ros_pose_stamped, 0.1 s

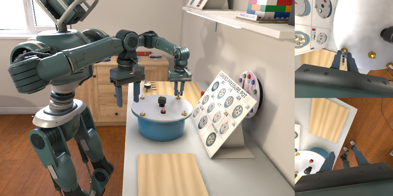R 444 -202 294, 0 0 -100, -51 -86 0, 58. L 509 264 162, -3 3 -100, -87 -49 1, 19. Base. Camera 787 -902 635, -33 86 -39, 93 37 1
right_pose: {position: {x: 0.4441, y: -0.2023, z: 0.2942}, orientation: {x: -0.965, y: 0.263, z: 0.002, w: 0.001}}
right_gripper: {position: 0.0577}
left_pose: {position: {x: 0.5090, y: 0.2636, z: 0.1624}, orientation: {x: -0.863, y: 0.505, z: 0.020, w: 0.009}}
left_gripper: {position: 0.0187}
base: {forward: 0.0000, left: 0.0000, turn_left: 0.000}

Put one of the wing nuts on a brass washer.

right_pose: {position: {x: 0.4440, y: -0.2023, z: 0.2942}, orientation: {x: -0.965, y: 0.263, z: 0.002, w: 0.001}}
left_pose: {position: {x: 0.5089, y: 0.2636, z: 0.1543}, orientation: {x: -0.863, y: 0.504, z: 0.019, w: 0.008}}
left_gripper: {position: 0.0000}
base: {forward: 0.0000, left: 0.0001, turn_left: 0.000}
